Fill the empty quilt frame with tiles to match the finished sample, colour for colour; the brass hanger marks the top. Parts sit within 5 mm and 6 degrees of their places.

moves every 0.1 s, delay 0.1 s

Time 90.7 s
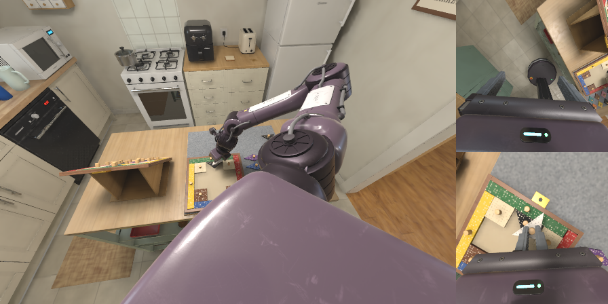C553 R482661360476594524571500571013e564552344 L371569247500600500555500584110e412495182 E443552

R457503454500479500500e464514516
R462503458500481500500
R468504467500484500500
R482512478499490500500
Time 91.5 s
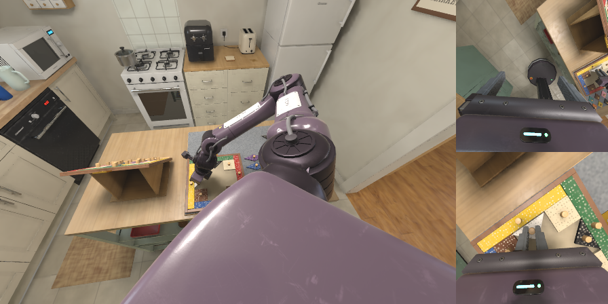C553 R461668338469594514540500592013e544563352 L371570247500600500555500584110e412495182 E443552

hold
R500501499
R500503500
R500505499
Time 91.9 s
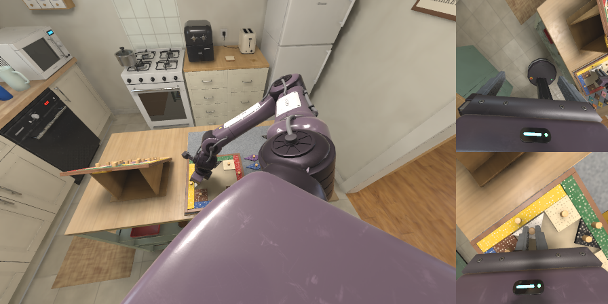C553 R461669338469594513540500592013e544563352 L371570247500600500555500584110e412496182 E443552

R500506499
R499505499
R498503498
hold
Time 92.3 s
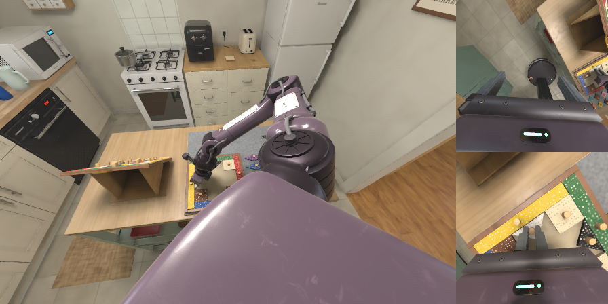C553 R460671338469594513540500592013e543564352 L371570247500600500555500584110e412496182 E443552

R500501498500500500519
hold
hold
R500499499
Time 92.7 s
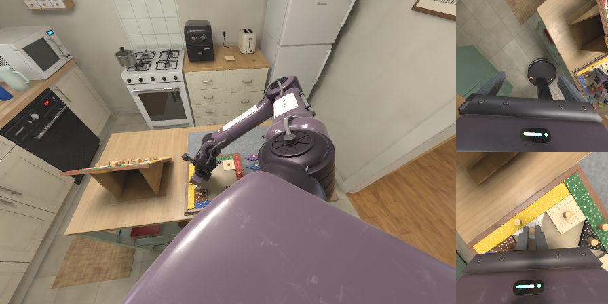C553 R460672338469594513540500592013e542565352 L371569247500600500555500584110e412496182 E443552

hold
hold
hold
hold
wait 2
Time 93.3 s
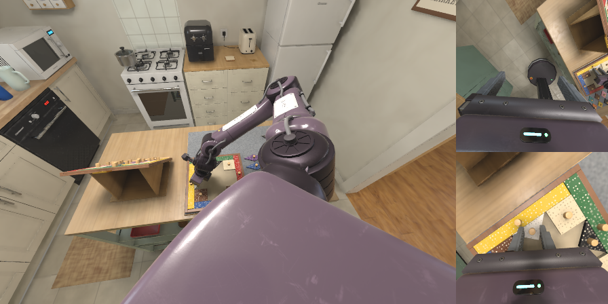C553 R460672338469594513540500592032e542565352 L371570247500600500555500584110e412496182 E443552

hold
R501500499
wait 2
R501499499
R501497499500501500500
R501488499500505500500
R504480502500510500500
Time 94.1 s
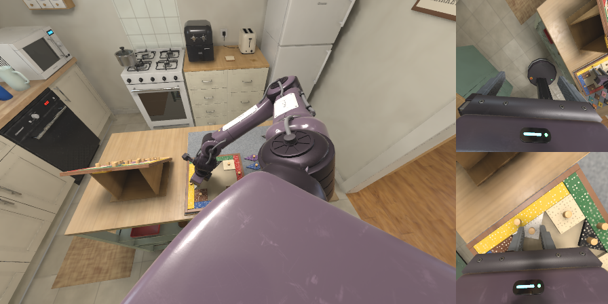C553 R460671338470594514541500591032e542564352 L371570247500600500555500584110e412495182 E443552

R516483512500517499500
R532490524499524498500
R544493533498527498500
R551495538498528498500
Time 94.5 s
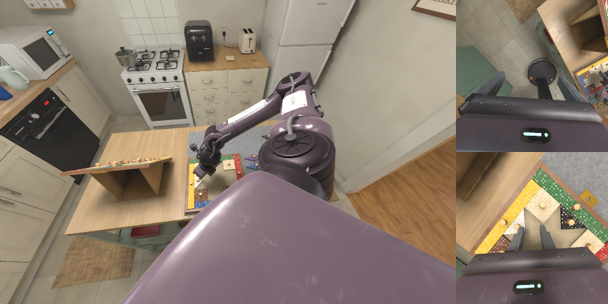C553 R470665345476595521566500575032e549561351 L371570247500600500555500584110e412496182 E443552

R553495539499528499500
R554496539499528499500
R554497539498528498500
R553497539498528498500
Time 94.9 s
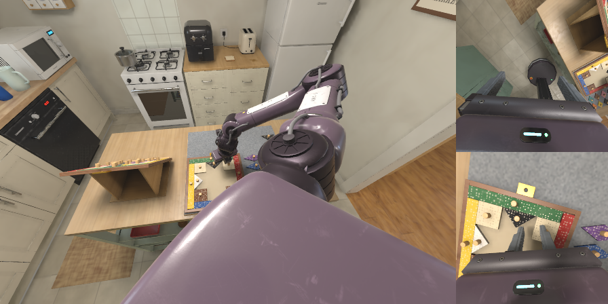C553 R493663363488596526592500540032e562553345 L371569247500600500555500584110e412496182 E443552

R552498538498528499500
R553499538498529500500e514495491
R553500538498529500500e510499493
R553501537498528500500
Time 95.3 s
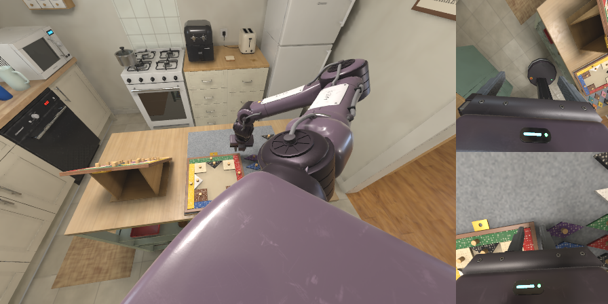C553 R517663381501597525600500497032e570549340 L371569247500600500555500584110e412495182 E443552

R553502537498528500500
R552503537498528500500
R551503537498528501500
R550504536498528501500
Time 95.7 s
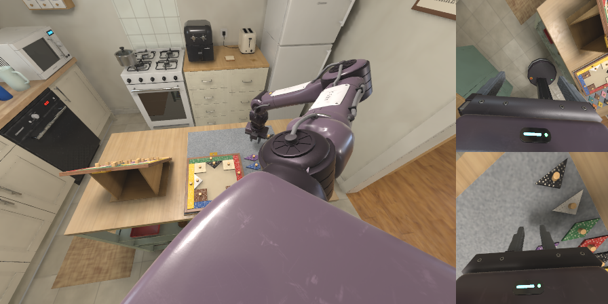C553 R540664398510598519589500455032e571549339 L371569247500600500555500584110e412495182 E443552

R545504532498527501500
R538505526499525501500
R528504519500518500500
R518503512500511500500
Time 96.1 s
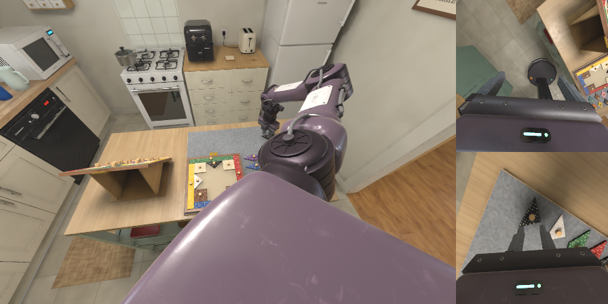C553 R559667411514598511565500424032e564553343 L371569247500600500555500584110e412495182 E443552

R509501505
hold
R501499498
hold
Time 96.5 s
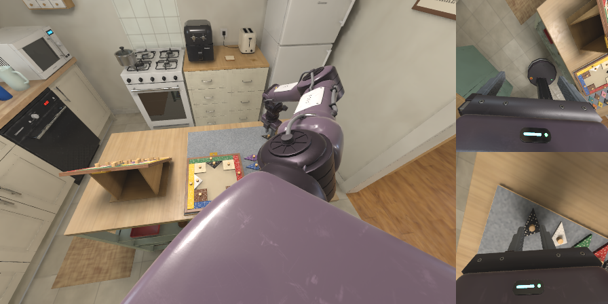C553 R562668414514599510559500420032e561555345 L371569246500600500555500584110e412495181 E443552

R500500498
R500508498
R500515498500500500476
R500512499
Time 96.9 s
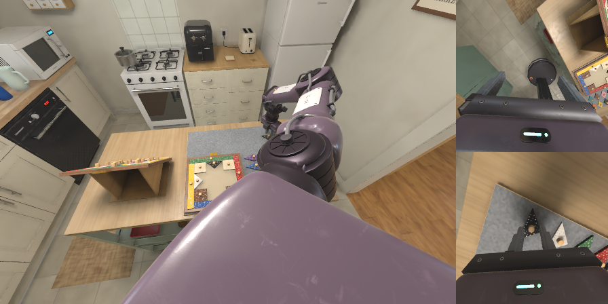C553 R562671413514599510560499420032e560556346 L371569247500600500555500584110e412495182 E443552

R500506499
hold
hold
hold
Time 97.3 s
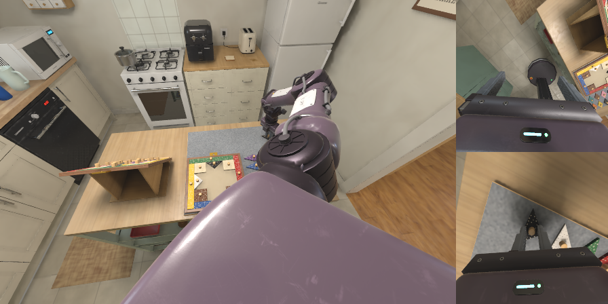C553 R562674413514598510560499420015e558558346 L371569246500600500555500584110e412495181 E443552

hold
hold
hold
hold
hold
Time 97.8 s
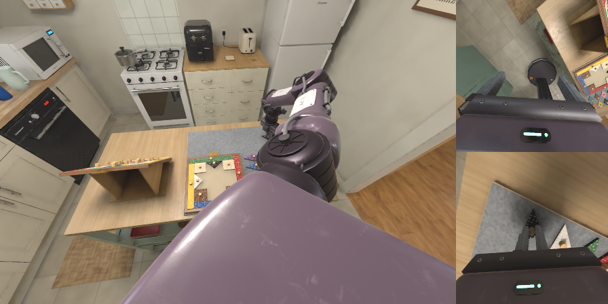C553 R562673414514598510560499420013e558558347 L371569247500600500555500584110e412495182 E443552

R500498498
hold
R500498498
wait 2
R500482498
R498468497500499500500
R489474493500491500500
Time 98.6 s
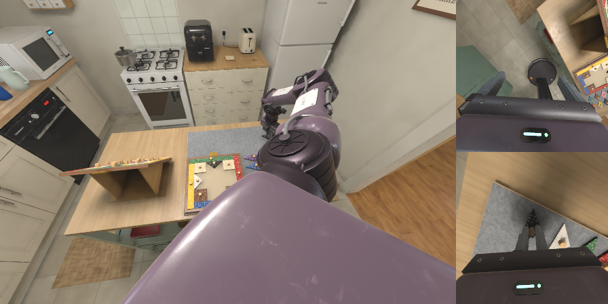C553 R562670413514598510560500420013e560556346 L371569246500600500555500584110e412495181 E443552

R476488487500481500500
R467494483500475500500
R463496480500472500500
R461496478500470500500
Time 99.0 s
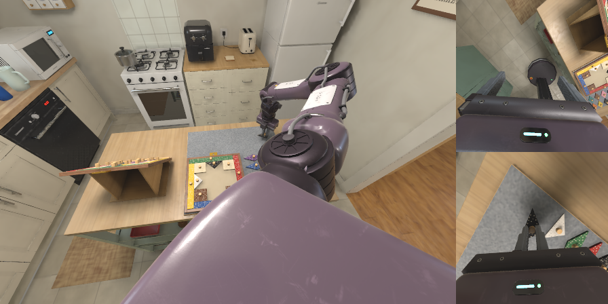C553 R552663409512598513578499437010e566551342 L371569247500600500555500584110e411495182 E443552

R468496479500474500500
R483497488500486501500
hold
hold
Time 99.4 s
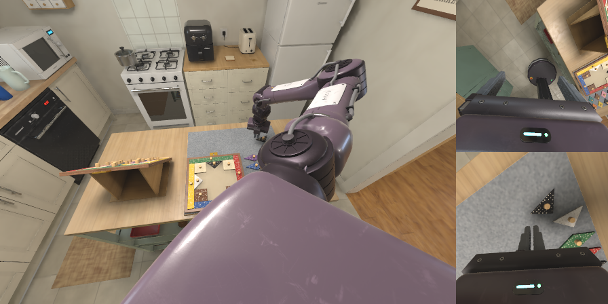C553 R540662402506598517595499468005e569549340 L371569247500600500555500584110e412495182 E443552

R511499505500508500527
R522499512499517499500
R526502514498520499500
R525506513499519499500
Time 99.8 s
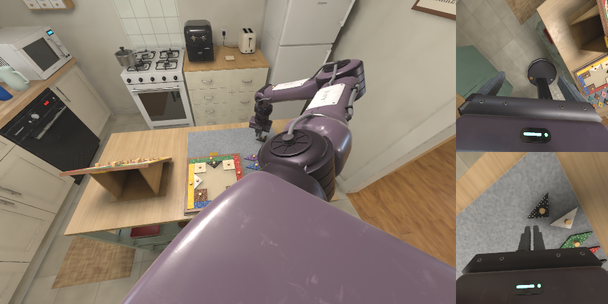C553 R544662405508599515590499456010e568550341 L371569247500600500555500584110e412495182 E443552

R518508509500513500500
R510506504500508500500
R505502500
R502500499
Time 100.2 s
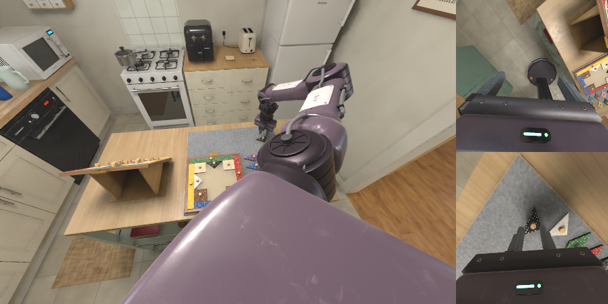C553 R552665409511599511579498438032e564553343 L371569247500600500555500584110e412495181 E443552

hold
R500499498500500500500
R500500498
R500506498
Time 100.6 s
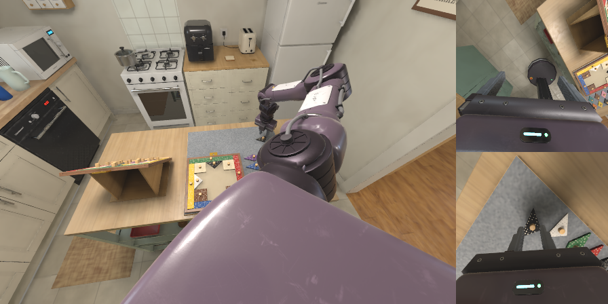C553 R552666410512599511578498438032e564553344 L371569247500600500555500584110e412495182 E443552

R501511498501500499500
R501512498
R501511498
R500508498
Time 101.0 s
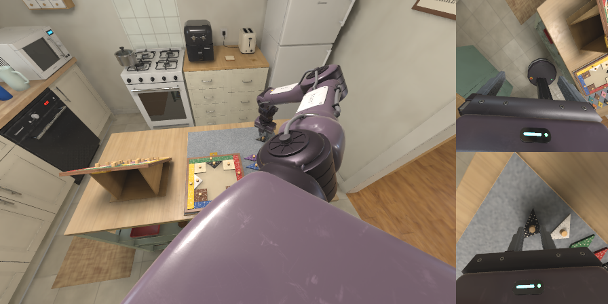C553 R553670409513599512578497438032e562554345 L371569247500600500555500584110e412495182 E443552

R500505498
R500502498
hold
R501499499
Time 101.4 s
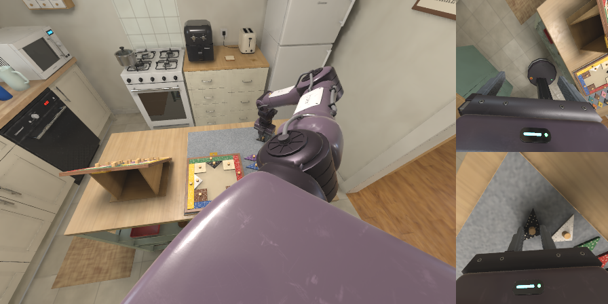C553 R552673409513599512578497438032e560556345 L371569247500600500555500584110e412495182 E443552

R501499499500500500476
hold
hold
hold
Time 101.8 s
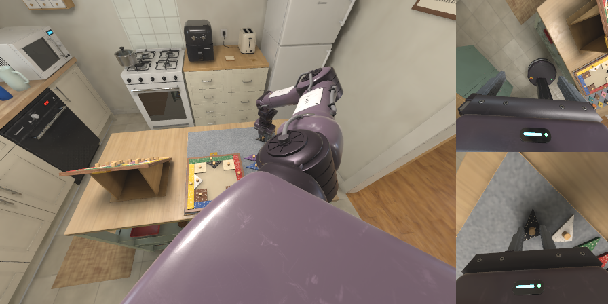C553 R553673409513599512578497438031e560556345 L371569247500600500555500584110e412495182 E443552

hold
hold
hold
R500499498501500500495
hold
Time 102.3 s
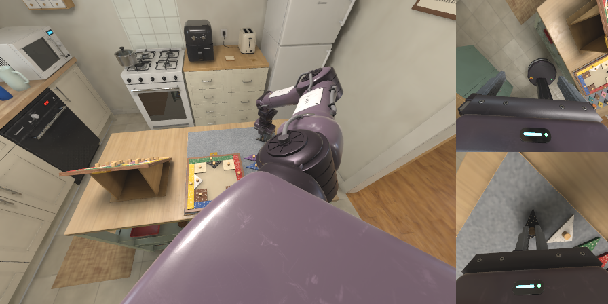C553 R553673409513599512578497438013e560556345 L371569247500600500555500584110e412495182 E443552

hold
hold
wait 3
R500482499
R498468498500499500500
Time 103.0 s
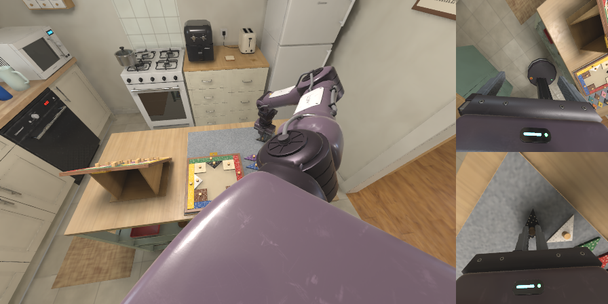C553 R553673409513598512578497438013e561556345 L371569247500600500555500584110e412495182 E443552

R488474491500490500500
R476487484500480500500
R467493479500473500500
R461494476500470501500
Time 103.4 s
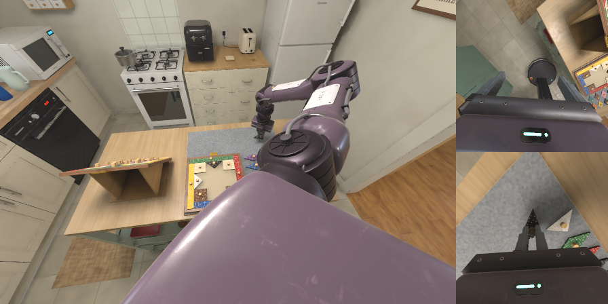C553 R545663405510598515589498455013e566550342 L371569247500600500555500584110e411495182 E443552

R460495474500469501500
R462495473500468500500
R465496470500468500500
R467496469500468501500
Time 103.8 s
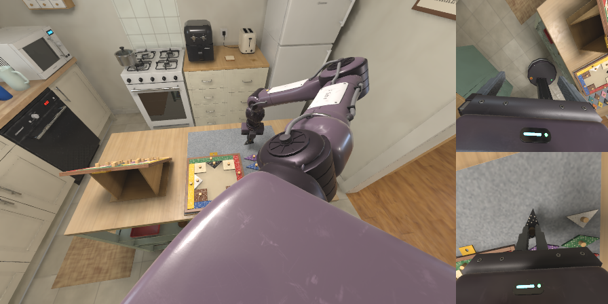C553 R528661394502598517600498503013e570548340 L371569247500600500555500584110e412495182 E443552

R467497468500468501500e504501498
R468497467500469501500
R470497466500469501500
R472498464500468500500
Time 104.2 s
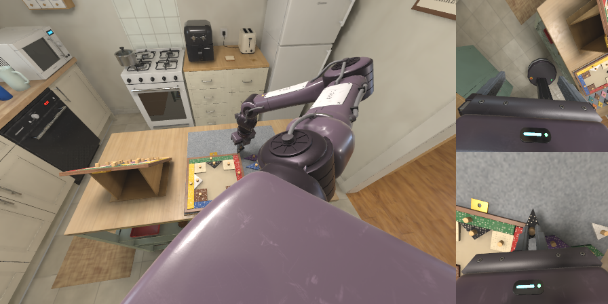C553 R513660380492598516587499549013e571547339 L371569247500600500555500584110e412495182 E443552

R473499463500468500500
R475500462499468500500
R476500460499468501500
R478500459500469501500
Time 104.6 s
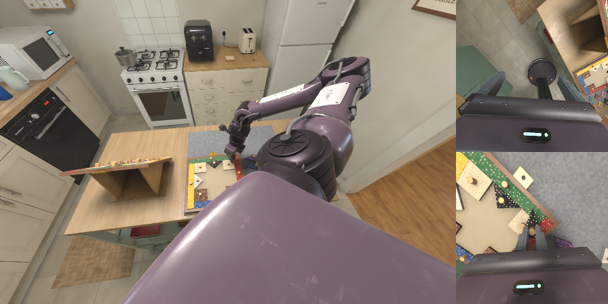C553 R501660364486598510553499585013e570548340 L371569247500600500555500584110e412495182 E443552

R480501458500469500500
R481502458499468500500
R483502456499468500500
R485502455500469501500
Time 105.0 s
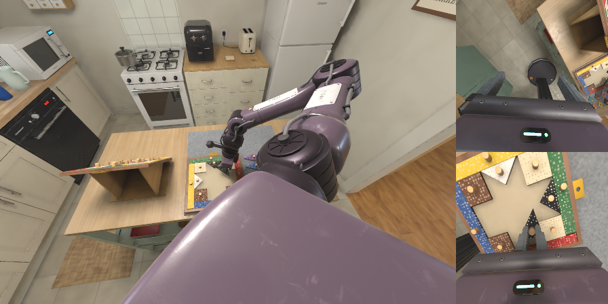C553 R492661346483598501506500600013e567550342 L371569247500600500555500584110e412495182 E443552

R487503454500469501500
R488504454499469500500
R490503458499472500500
R494504465500476500500
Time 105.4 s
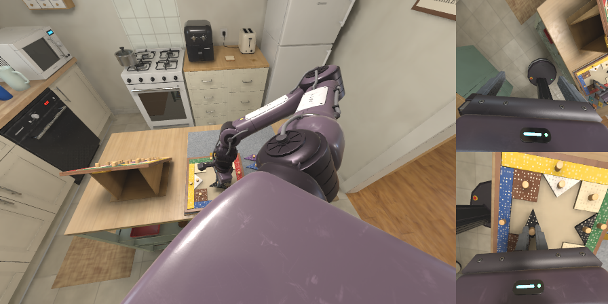C553 R486663327483598492460500591013e561554345 L371569247500600500555500584110e412495182 E443552

R497510478500485500500
R499515489500493500500
R500511496
hold
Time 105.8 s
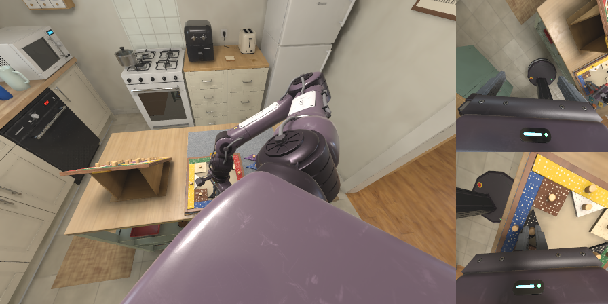C553 R485668319485598489442501582013e556560348 L371569247500600500555500584110e412495182 E443552

R501499499500500500500
hold
R500500499
R500501499
R501503499501499500500
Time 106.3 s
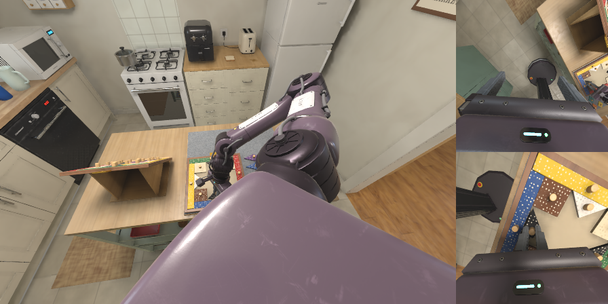C553 R485668319485598489442501582013e555560348 L371569247500600500555500584110e412495182 E443552

R501505500e493501502
R501506499
R500505497
R501504495
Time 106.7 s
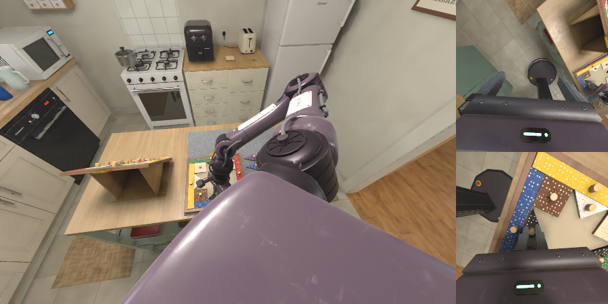C553 R485671319485598490441500581013e554561348 L371569247500600500555500584110e412495182 E443552

hold
R501500498
hold
hold
hold
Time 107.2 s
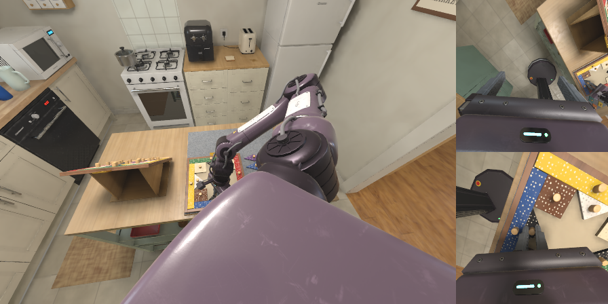C553 R485672318485598490441500581013e554561349 L371569247500600500555500584110e412495182 E443552

hold
R501500499
hold
hold
R501500499500500499519
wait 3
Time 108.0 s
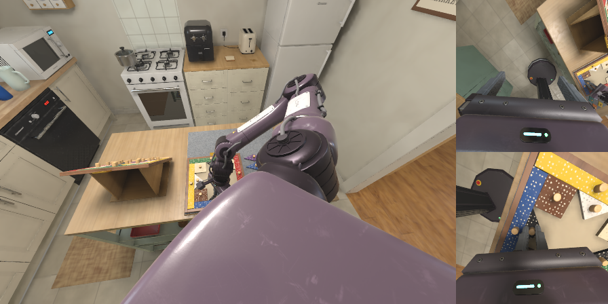C553 R485672318486598490441500581013e553562349 L371569247500600500555500584110e412495182 E443552

hold
hold
hold
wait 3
R500489499500504500500
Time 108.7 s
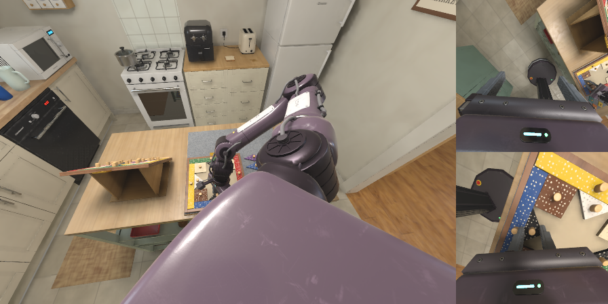C553 R485672318486598489441500581032e553562349 L371569247500600500555500584110e412495182 E443552

R501480503501508500500
R507482518501513499500
R513490535501518498500
R518494548501520498500
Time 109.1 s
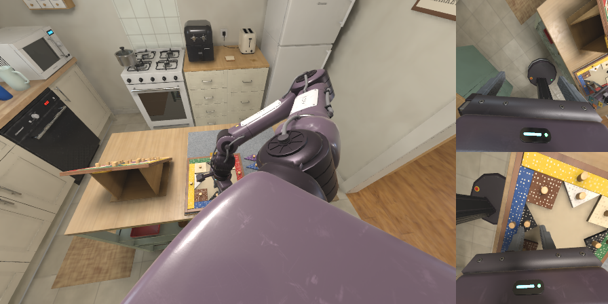C553 R487666324486599493455500589032e557558348 L371569247500600500555500584110e412495182 E443552

R522494554501520498500
R526495554501521498500
R529496551500521498500
R532496548500521497500
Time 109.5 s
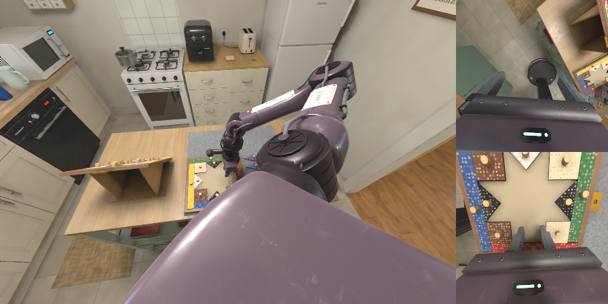C553 R497664347488599498485500599032e565551343 L371569247500600500555500584110e412495182 E443552

R535497545501521497500
R537498543501521497500
R540499540500521498500e507499495
R543501537500521498500
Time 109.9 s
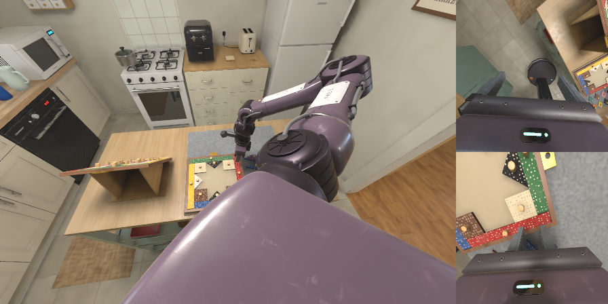C553 R513663368492600501518500598032e570547340 L371569247500600500555500584110e412495182 E443552

R545501535500521498500
R548502531499521497500
R550503529499521497500
R553504526499521498500
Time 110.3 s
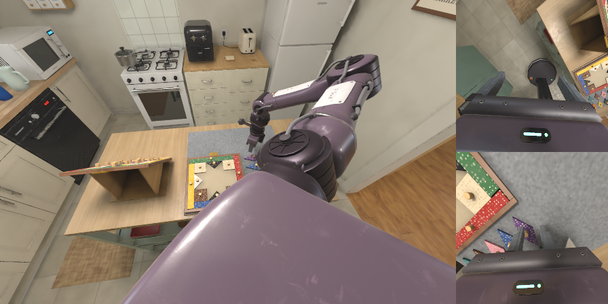C553 R533664383496600502549501587032e573546337 L371569247500600500555500584110e412496182 E443552

R554504523499521498500
R550505518499520498500
R543505514499518498500
R532505509500513499500
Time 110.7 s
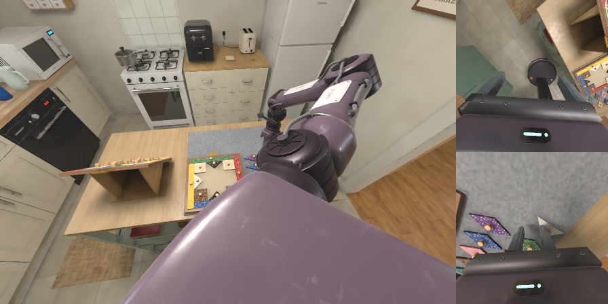C553 R556667393499600500573501568032e572546338 L371569247500600500555500584110e411496182 E443552

R521504505500508499500
R511502501500504499500
hold
hold
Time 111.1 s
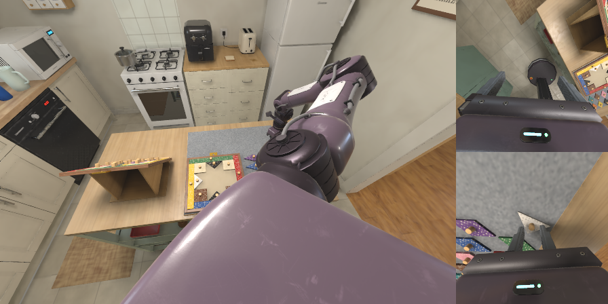C553 R564669395500600500581500559032e570547339 L371569247500600500555500584110e411496182 E443552

hold
hold
hold
R500507499
R500515499500500500476
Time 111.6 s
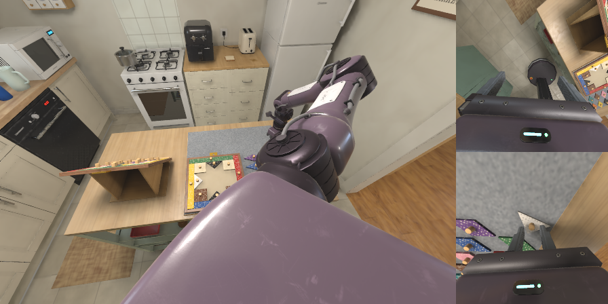C553 R564669395500600500580500559032e570547339 L371569247500600500555500584110e411496182 E443552

R500513499
R500506499
hold
hold
